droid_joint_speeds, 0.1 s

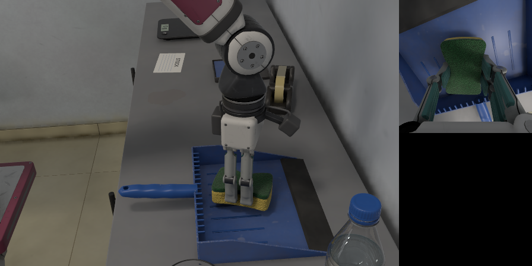R joints 102 36 14 105 -13 41 -151, 282 -510 51, 0 1 -100, -94 34 1, 47. Torso joints 364. Camera -315 -434 552, 83 -1 -55, -5 -100 -5

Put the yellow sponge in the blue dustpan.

[0.03, 0.08, 0.02, 0.04, 0.01, -0.14, -0.02, 0.62, 0.000]
